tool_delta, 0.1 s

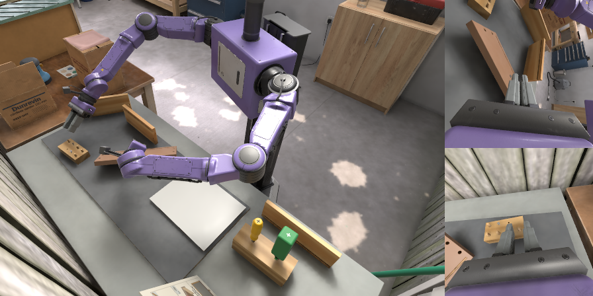R -599 764 791, -48 57 -66, -81 0 59, 22. L -301 725 644, -31 56 77, 47 -61 63, 7. Base. Camera 1624, 3 74 67, 100 -4 0

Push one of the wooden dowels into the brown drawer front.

R500500500 L512499512502497522498 B500500500
